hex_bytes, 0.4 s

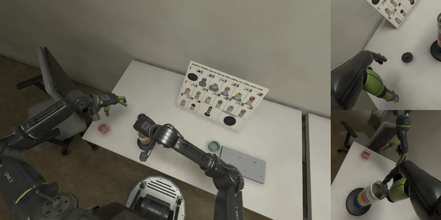R -114 685 213, -14 99 10, -78 -17 61, 2, tips 15 34 124, 16 57 125, 7 44 63, -10 42 57, -22 41 51. L -268 719 354, 0 100 1, -79 0 -62, 94, tips 15 8 124, 24 -101 126, 7 -101 125, -10 -41 66, -21 -39 59. Base. Camera 877, 0 90 44, 100 0 0

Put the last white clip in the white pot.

7E757F4398427A99ECE347FF7D08007FB8318018018018488027F384D7FF7F083680080080080080080004A800800800800800800800800800800800800800800800800800800
